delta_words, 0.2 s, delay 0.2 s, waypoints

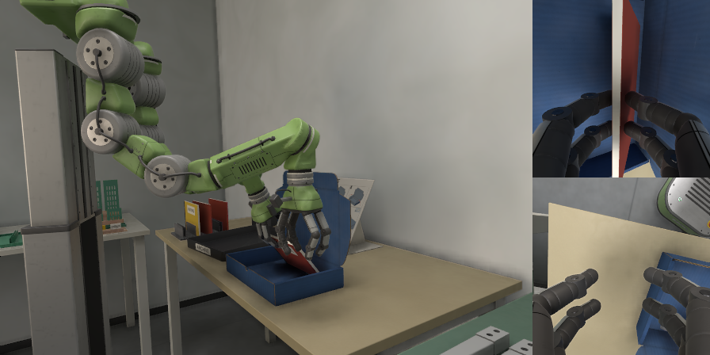R 75 226 794, 1 100 0, -68 0 73, 46, tips 18 -31 147, 18 31 147, -18 31 147, -18 -31 147. L 34 275 1066, 37 91 20, 80 -43 43, 7, tips 18 11 146, 18 -12 147, -18 -12 147, -18 11 147. Base. Camera 388, 0 7 100, 100 4 0

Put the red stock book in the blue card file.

R right 1 tipaway 0 open 1t500500500i500500500m500500500r500500500 L left 9 down 14 near 5 tipaway 0 open 11t500509500i500492499m500492499r500510499 B500501500
